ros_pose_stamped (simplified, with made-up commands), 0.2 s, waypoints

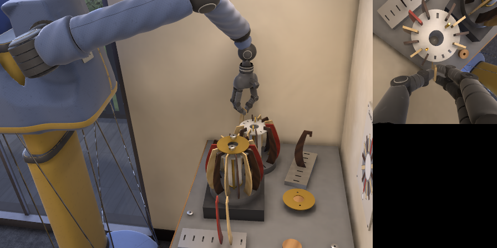R 718 198 244, -6 -4 -100, -84 -54 7, 0, tips 0 -11 175, 15 10 177, -15 10 178. Base. Camera 779 -1311 1071, -19 84 -51, 98 16 -10
pose: {position: {x: 0.7183, y: 0.1982, z: 0.2439}, orientation: {x: 0.878, y: -0.477, z: -0.020, w: 0.031}}
gripper: {position: 0.0000}
thumb: {thumb_x: 0.0000, thumb_y: -0.0107, thumb_z: 0.1755}
index: {index_x: 0.0152, index_y: 0.0104, index_z: 0.1772}
middle: {middle_x: -0.0152, middle_y: 0.0099, middle_z: 0.1777}
base: {forward: 0.0000, left: 0.0000, turn_left: 0.000}

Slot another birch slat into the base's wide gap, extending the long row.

pose: {position: {x: 0.7274, y: 0.1834, z: 0.2368}, orientation: {x: 0.878, y: -0.478, z: -0.019, w: 0.031}}
thumb: {thumb_x: 0.0000, thumb_y: 0.0153, thumb_z: 0.1615}
index: {index_x: 0.0152, index_y: -0.0109, index_z: 0.1668}
middle: {middle_x: -0.0152, middle_y: -0.0125, middle_z: 0.1670}
